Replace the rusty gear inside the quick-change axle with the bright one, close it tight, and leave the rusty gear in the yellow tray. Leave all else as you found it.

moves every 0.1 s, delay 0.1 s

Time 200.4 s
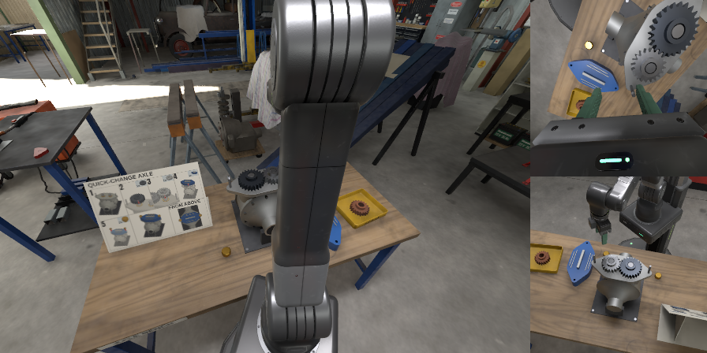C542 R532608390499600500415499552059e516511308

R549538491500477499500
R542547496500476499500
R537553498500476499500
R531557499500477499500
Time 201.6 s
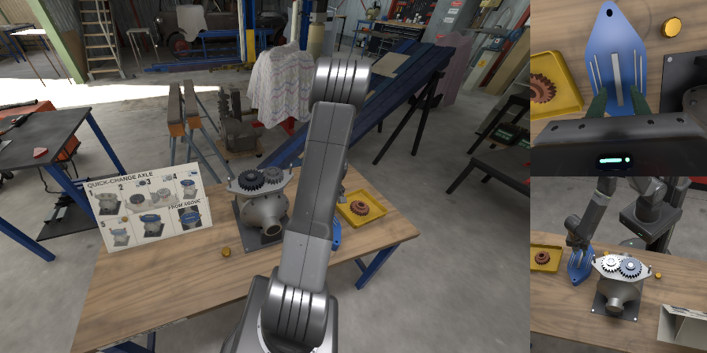C542 R563674388499600499405499469039e535535352

R500505499
hold
hold
R500510501
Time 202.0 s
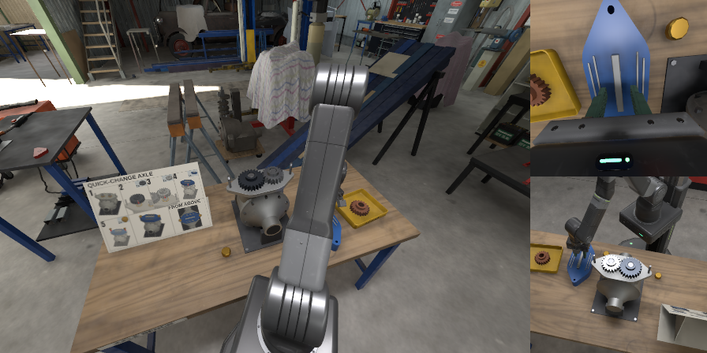C542 R563675388500600499405499469039e536536353

R500520501
R499522501
R499517499
R499509499
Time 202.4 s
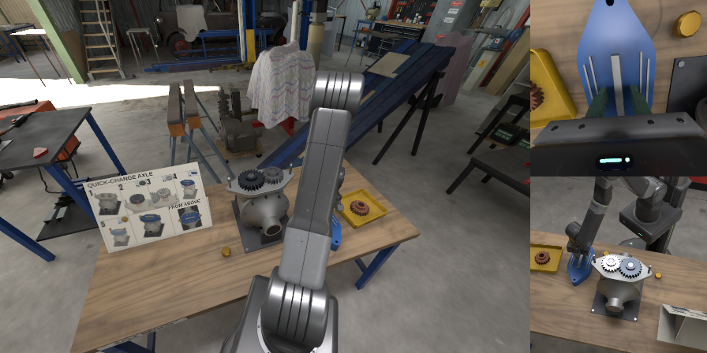C542 R563684388500600499405499469039e537541358

R500502499
hold
R500500499501500500460
hold
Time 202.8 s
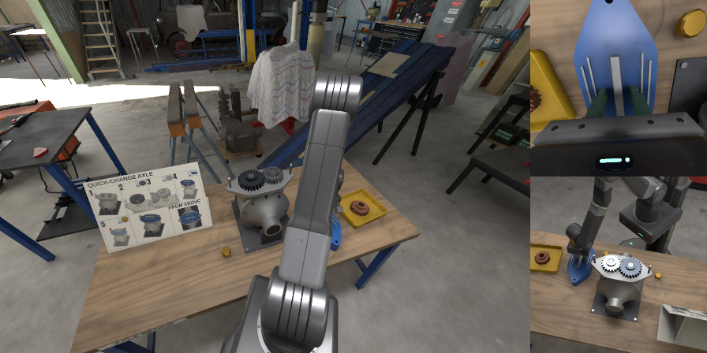C542 R563685388500600500405500469039e537542359

hold
hold
hold
hold
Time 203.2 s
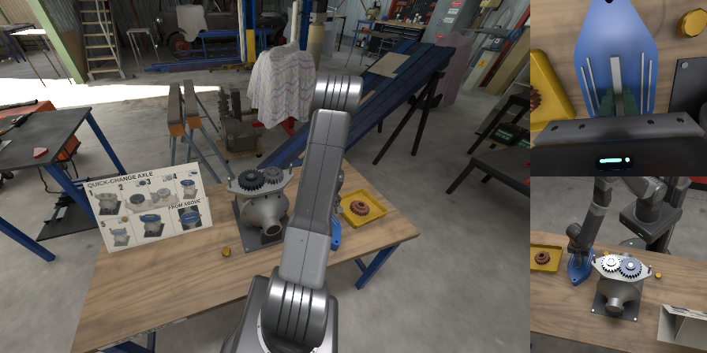C542 R563685388500600500405500469014e537542359

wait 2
R500489499
R500477499500501500500
R500461500500505499500
R499446500500509500500
R499441500501513500500
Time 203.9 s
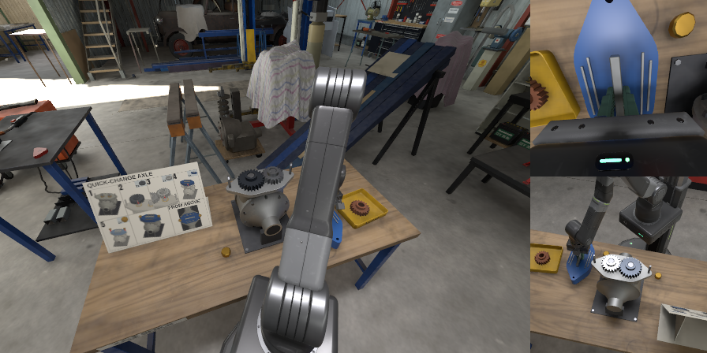C542 R563674388500600499403500474014e534533349

R500442500501515500500
R500443500500515500500
R500443501501516500500
R500444500501517499500
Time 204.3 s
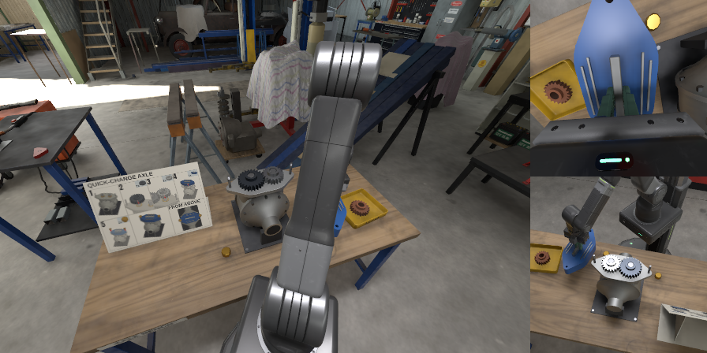C542 R563650388500600499400500497014e530521333

R500444500501518500500
R498446501501518500500
R496448501501518500500
R491450501500518500500
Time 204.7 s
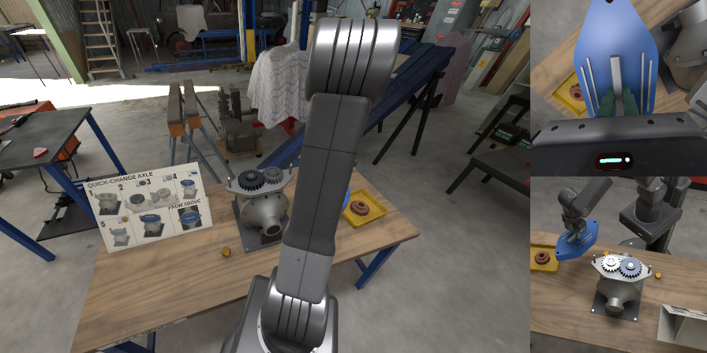C542 R562627388500600500403500525014e526515320

R486451502500518500500
R479455503501517499500
R473459503501517499500
R465466504501518500500
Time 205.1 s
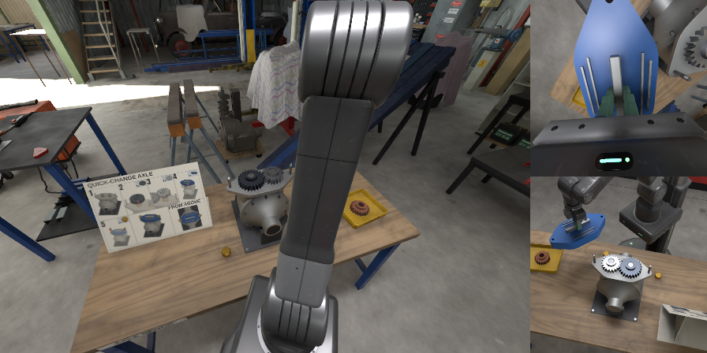C542 R555608389500600500414500551014e521512311

R460473506501518500500
R455481506500517500500
R451486506500517500500
R448491506501517501500
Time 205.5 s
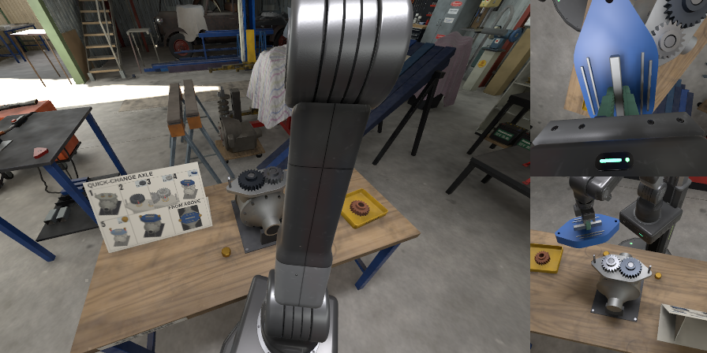C542 R537599392500600499432501573014e516511306

R447495506501517501500
R447499506500516500500
R447502507500515500500
R448506507500513501500
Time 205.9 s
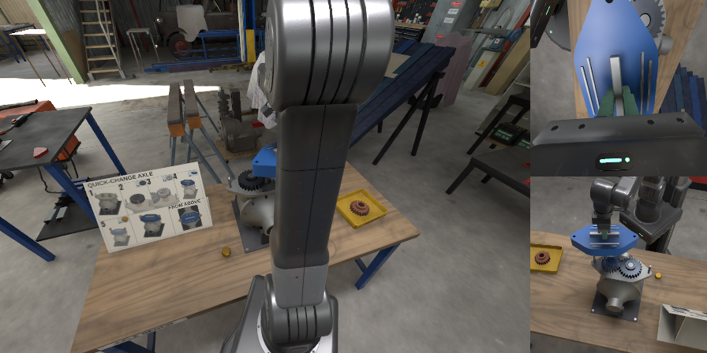C542 R514598395501600500453501588014e511511307

R453509505500512501500
R468514503501508500500
R483516501501504500500
R494510499500502501500
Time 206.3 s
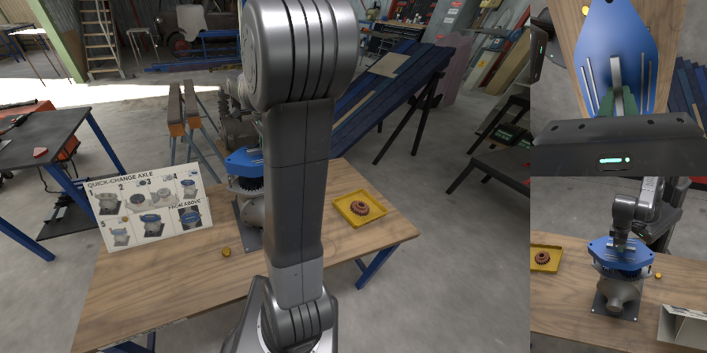C542 R498604397501600500468500595014e507512311

hold
hold
hold
hold
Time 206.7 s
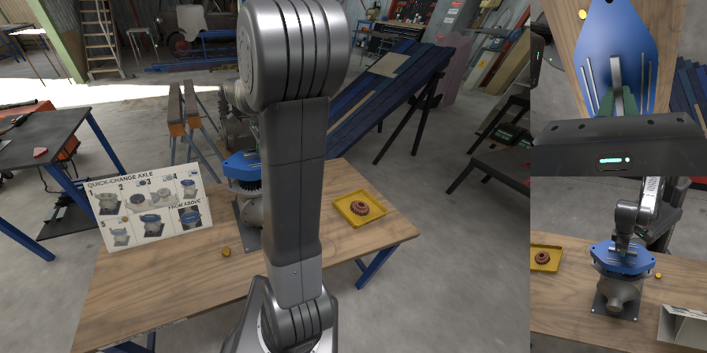C542 R497607397500600500469500595014e507512312

hold
R501498499
R502501498
R502503498
R501503498
R500504498
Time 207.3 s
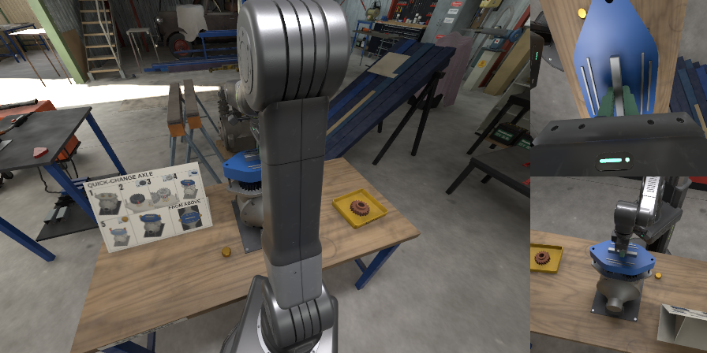C542 R497609397500600500469500595014e507513313

R500505498
R501502499
hold
hold
